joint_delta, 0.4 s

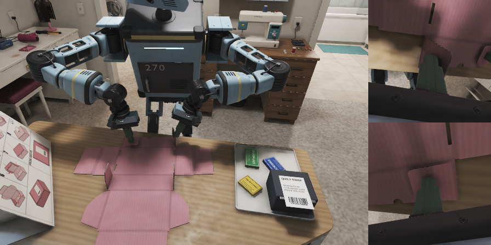R joints 111 42 -104 119 78 -67 78, 422 -130 21, 7 17 -98, 3 -99 -17, 0. L joints 104 40 -93 120 79 -62 82, 420 64 53, 7 -40 -91, 1 -92 40, 0. Torso joints 433. Base. Camera 1178 97 669, -80 -1 -59, -1 100 1

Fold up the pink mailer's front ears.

R493498496496491507501500 L519344461415471394578500 B500500500
